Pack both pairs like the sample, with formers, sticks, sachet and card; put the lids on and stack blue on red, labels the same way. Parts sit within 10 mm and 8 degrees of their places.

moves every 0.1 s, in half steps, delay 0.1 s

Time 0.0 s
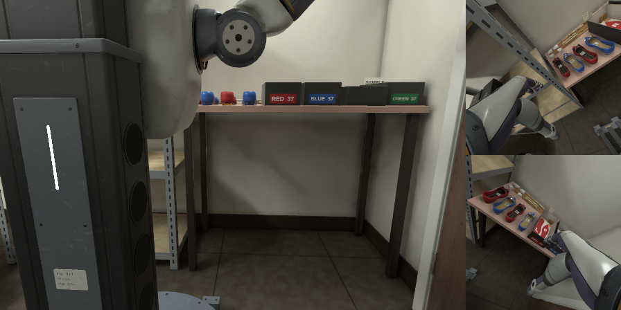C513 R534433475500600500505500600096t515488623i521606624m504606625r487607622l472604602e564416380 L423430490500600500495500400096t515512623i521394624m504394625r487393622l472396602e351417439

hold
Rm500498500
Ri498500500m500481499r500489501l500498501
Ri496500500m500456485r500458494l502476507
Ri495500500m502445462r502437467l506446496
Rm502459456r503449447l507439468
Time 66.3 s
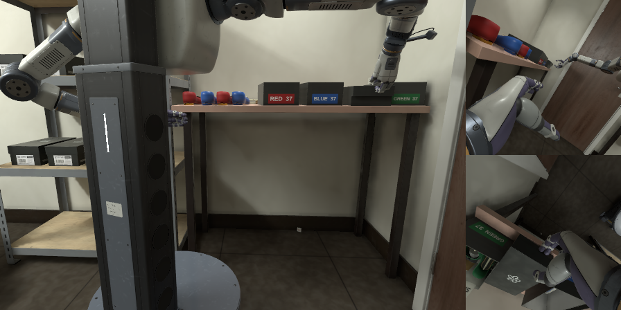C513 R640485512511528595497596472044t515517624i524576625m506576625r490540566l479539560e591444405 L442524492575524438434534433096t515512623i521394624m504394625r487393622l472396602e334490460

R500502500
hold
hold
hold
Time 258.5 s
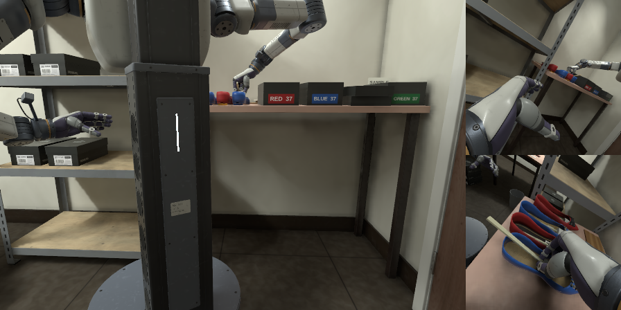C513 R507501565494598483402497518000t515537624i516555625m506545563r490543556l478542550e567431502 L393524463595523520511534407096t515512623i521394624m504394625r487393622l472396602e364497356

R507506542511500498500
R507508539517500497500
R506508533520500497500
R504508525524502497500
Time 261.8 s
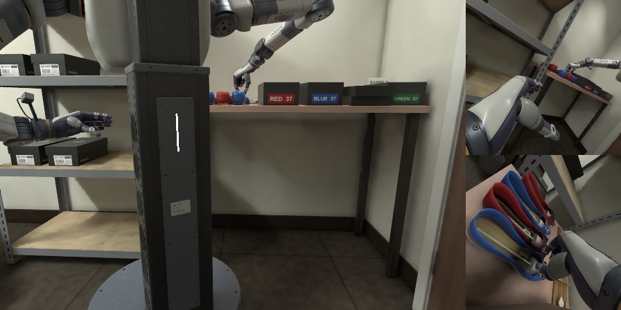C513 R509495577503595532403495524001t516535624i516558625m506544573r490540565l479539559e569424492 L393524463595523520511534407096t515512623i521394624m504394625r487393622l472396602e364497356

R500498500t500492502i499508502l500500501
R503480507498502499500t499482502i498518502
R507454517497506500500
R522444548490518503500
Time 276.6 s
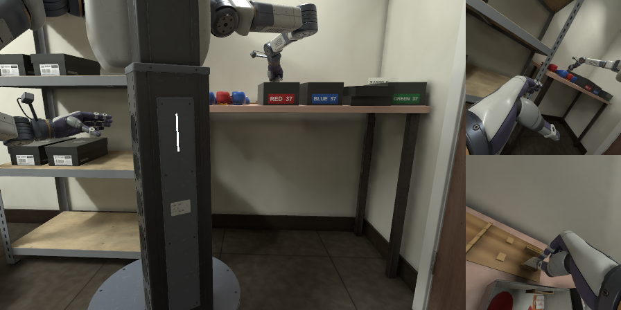C513 R551489618502600509525491596000t515540624i516554626m506544575r490540567l478539560e563434510 L393524463595523520511534407096t515512623i521394624m504394625r487393622l472396602e364497356

R503436492503498500500t501506498i501493497m500500498r500500498l501500498
R514406470508496499500t501508497i501491497m500500497r500500497
R525394447513492499500i501492497m500500497r500500497l501500497
R537398423518488498500t501509497m500500497r500500497e526420394
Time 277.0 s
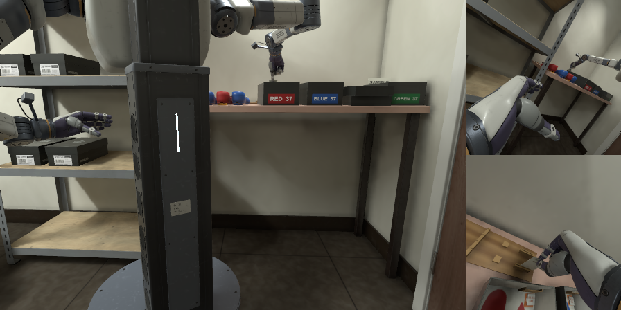C513 R553476615503599513523487596000t515540624i516552626m506544572r490540564l479539558e565430506 L393524463595523520511534407096t515512623i521394624m504394625r487393622l472396602e364497356

R539418415520488499500i501492497m500500497r500500497l501500498
R533464430517490500500m500500497r500500497l500500498
R522506455512492501500
R509522480m500500497r500500497l500500498
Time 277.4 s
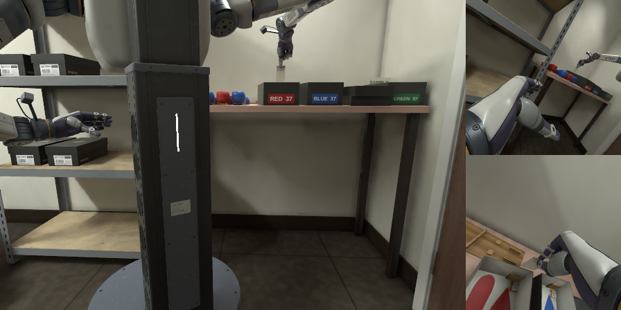C513 R559463600502597525516475595000t515541624i516552625m506544569r490540561l479539555e569416485 L393524462595523520511534407096t515512623i521394624m504394625r487393622l472396602e364497356

hold
Rm500500497r500501497l500501498
hold
Rm500500497l500501498
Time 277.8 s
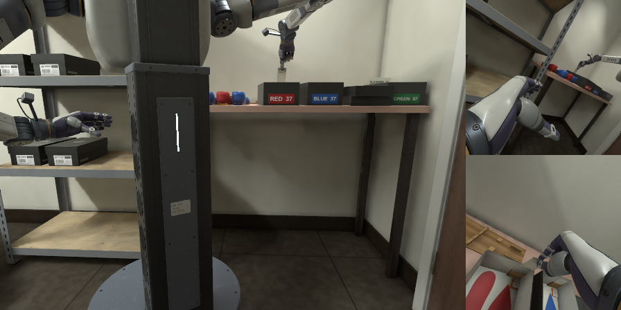C513 R560465599502596526515474595000t515541624i516552625m506544566r490540558l479540553e569415481 L393524463595523520511534407096t515512623i521394624m504394625r487393622l472396602e364497356

R499512504
R499534509500500497500m500501498r500501499l500501499
R496548512501498496500
R497546515
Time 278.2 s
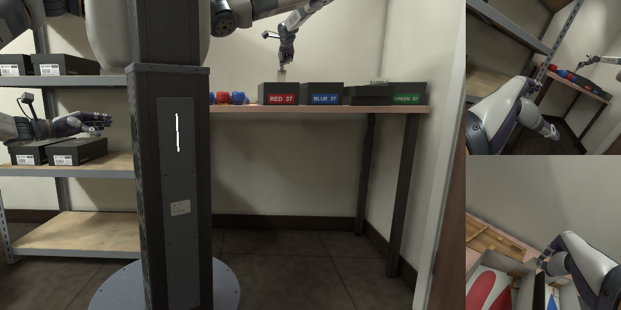C513 R560469600503596526514474595000t515541624i516552625m506544563r490541557l478541551e569416483 L393524463595523520511534407096t515512623i521394624m504394625r487393622l472396602e364497356

R498534516r499501499
R500526517
R501520513
R500520507
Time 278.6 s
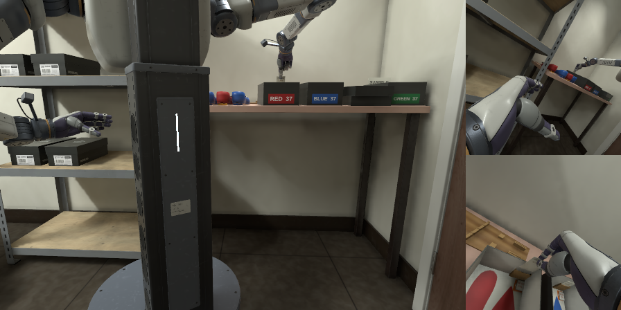C513 R560476603503596527513473595000t515541624i516552626m506545563r490542556l478541551e569418487 L393524463595523520511534407096t515512623i521394624m504394625r487393622l472396602e364497356

R500520503
R502520501
R502520501
R500520500
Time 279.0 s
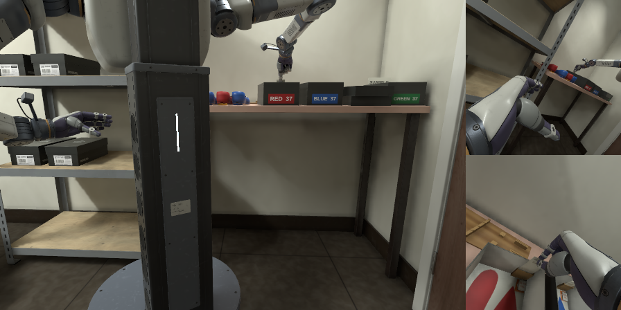C513 R560480604503596527513473595000t515541624i516552626m506545563r490542556l478541551e569419488 L393524463595523520511534407096t515512623i521394624m504394625r487393622l472396602e364497356

R500516500
hold
R500502500
hold
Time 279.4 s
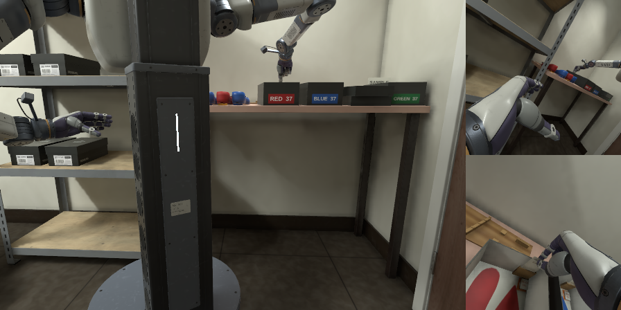C513 R560482604503596527513473595000t515541624i516552626m506545563r490542556l478541551e569420489 L393524463595523520511534407096t515512623i521394624m504394625r487393622l472396602e364497356

hold
Rt501504499i501496499
Rt501500500i500499500
Rt500498500i500502500
Rt500496500i500504500
Rt500492500i499508499m500500502r500499502l500499501
Ri499508499m500497504r501497503l500499504
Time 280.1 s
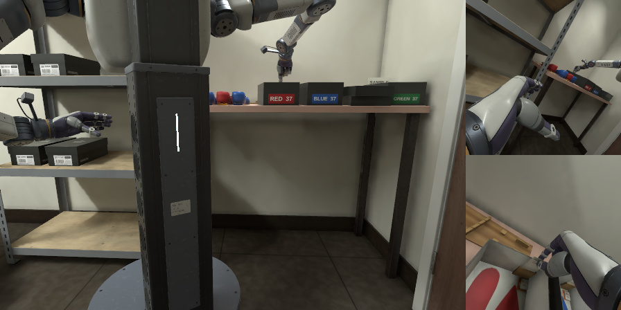C513 R560482604503596527513473595000t515539624i516554626m506545563r490542556l478541551e569420489 L393524463595523520511534407096t515512623i521394624m504394625r487393622l472396602e364497356

Rt500496500i499505500m500500505r500499506l500499503
Rm500500504r500499504l501499505
R500494500m500502505r500500503
R500484500m500500506r500500502l500500503
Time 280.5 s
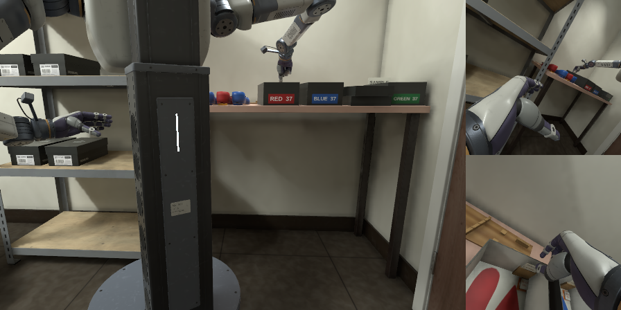C513 R560482604503596527513473595006t515532624i516562626m506544568r490540561l478540555e569420489 L393524463595523520511534407096t515512623i521394624m504394625r487393622l472396602e364497356

R500476500r500500502l500500502
R500474500r500500502
R500482500m500500501r500500502
Rr500500502l501500501
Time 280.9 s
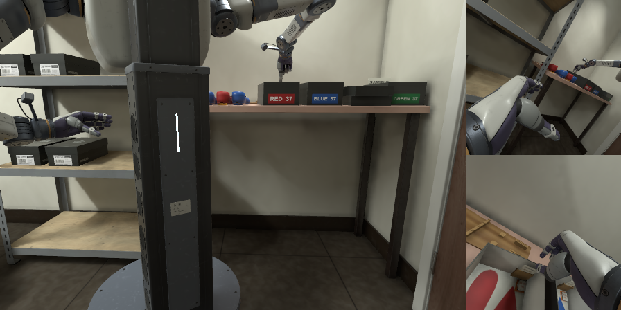C513 R560478604503596527513473595005t515532624i515562626m507544573r490540564l478540558e569419488 L393524463595523520511534407096t515512623i521394624m504394625r487393622l472396602e364497356

hold
R500500500
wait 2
Rt500495501i500506501m499500504
Rt500482503i501520503m499504522
Rt500467501i503532501m498525543
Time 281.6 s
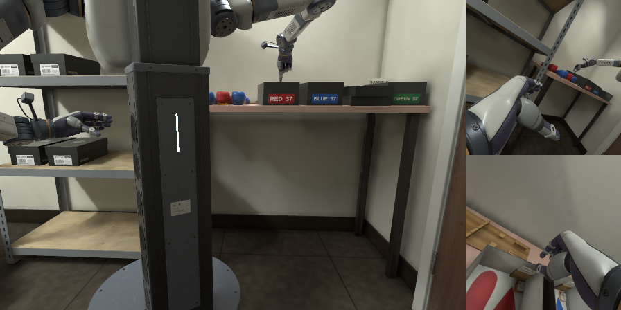C513 R560477604503596527513473595007t515532624i515563626m506544575r490540566l479540559e569419488 L393524463595523520511534407096t515512623i521394624m504394625r487393622l472396602e364497356

Rt500463498i507535498m499549545
Rt500472496i506525496m499556528
Ri505513497m502536508
Rm502519500
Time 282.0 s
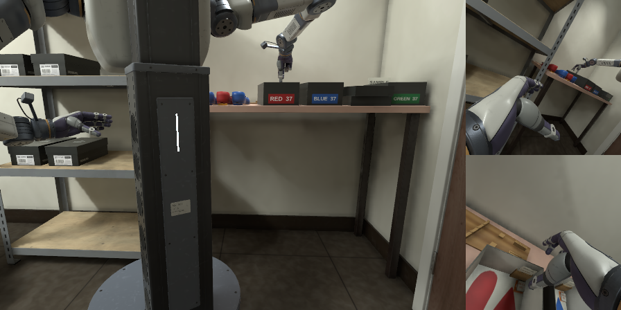C513 R560477604503596527513473595086t515493625i521602626m504587626r490540566l479540559e569419488 L393524463595523520511534407096t515512623i521394624m504394625r487393622l472396602e364497356

hold
Rt500502501i501499501m501500500
Rt500516501i500488501m500489499
Ri500488501m500489500
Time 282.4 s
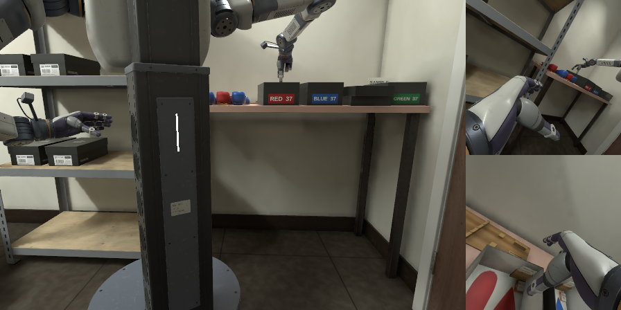C513 R560477604503596527513473595096t515488623i524605624m506605626r490540566l479540559e569419488 L393524463595523520511534407096t515512623i521394624m504394625r487393622l472396602e364497356

Rt501512501i500487500m500488500
Ri500489500m500488500
Rt500502499i500488500m500488500
Ri500488500m500488500
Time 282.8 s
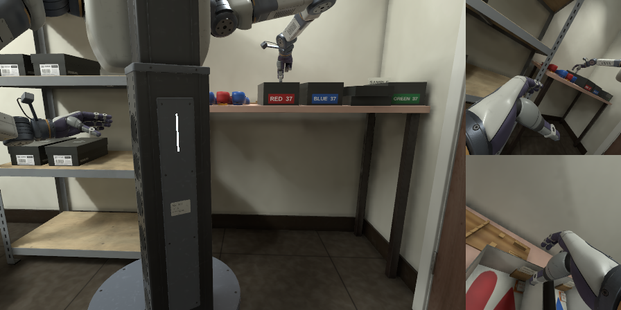C513 R560477604503596527513473595069t515505627i524589625m506590625r490540566l479540559e569419488 L393524463595523520511534407096t515512623i521394624m504394625r487393622l472396602e364497356

Rt500506499i500488500m500488500
Rt500508499i500488500m500488500
Rt500510500i500488500m500488500
Rt500511500i500488500m500488500
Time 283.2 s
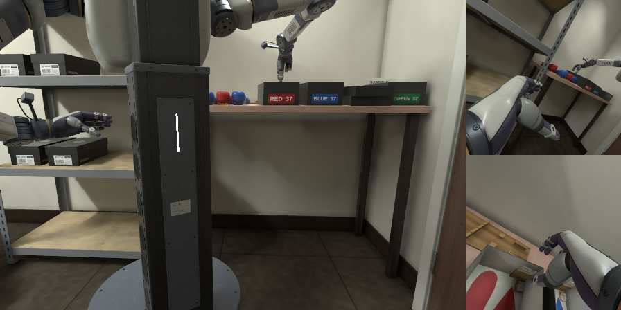C513 R560477604503596527513473595050t515509625i523573626m506574625r490540566l479540559e569419488 L393524463595523520511534407096t515512623i521394624m504394625r487393622l472396602e364497356

Rt500511500i500494500m500495500
Rt500511500i500495500m500494500
Rt500512500m500497500
Rt500501500m500498500
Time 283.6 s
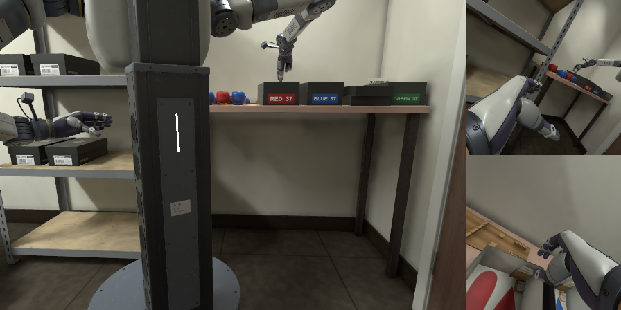C513 R560477604503596527513473595027t515522625i524563626m506564626r490540566l479540559e569419488 L393524463595523520511534407096t515512623i521394624m504394625r487393622l472396602e364497356

Rt501512497i499493498m500493497r500501499l500500499
Rt500505500i500500499m500499500r500500501l500499500
R481500496500492500500t501511497i500496498m500496498r500500499l500500499
R452500488499478502500t501516495i499494498m500494498r500500497l500500497
